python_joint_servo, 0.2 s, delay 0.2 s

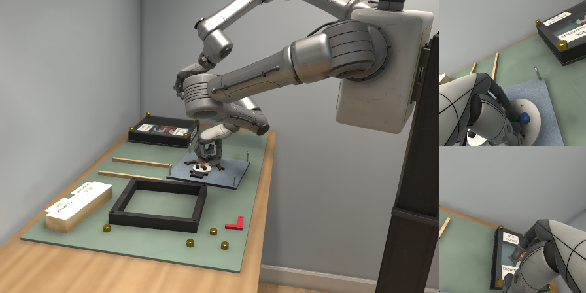R joints 106 40 -119 88 -110 43 -91, 699 -106 212, 0 0 -100, 100 -7 0, 14, tips 16 29 122, 18 72 124, 7 47 80, -10 44 71. L joints 66 14 -99 95 32 -93 143, 576 -62 28, 7 -10 -99, -82 -57 -1, 4, tips 17 -37 122, 19 -66 123, 7 -48 69, -11 -46 61. Torso joints 801. Base. Camera -131 1250 635, 42 -84 -35, -88 -47 6
right.servo_j([1.852, 0.702, -2.069, 1.531, -1.916, 0.756, -1.583])
right.gripper.move(0.014)
right.move_thumb(0.016, 0.029, 0.122)
right.move_index(0.018, 0.072, 0.124)
right.move_middle(0.007, 0.047, 0.080)
right.move_ring(-0.010, 0.044, 0.071)
left.servo_j([1.156, 0.251, -1.724, 1.654, 0.565, -1.617, 2.502])
left.gripper.move(0.004)
left.move_thumb(0.017, -0.037, 0.122)
left.move_index(0.019, -0.066, 0.123)
left.move_middle(0.007, -0.048, 0.069)
left.move_ring(-0.011, -0.046, 0.061)
torso.move(0.801)
base.move(0.000, 0.000, 0.000)

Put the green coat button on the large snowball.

right.move_thumb(0.017, 0.029, 0.122)
right.move_index(0.017, 0.072, 0.124)
right.move_ring(-0.010, 0.043, 0.071)
left.servo_j([1.157, 0.251, -1.722, 1.658, 0.567, -1.620, 2.501])
left.gripper.move(0.007)
left.move_thumb(0.017, -0.035, 0.122)
left.move_index(0.019, -0.068, 0.123)
left.move_middle(0.007, -0.048, 0.070)
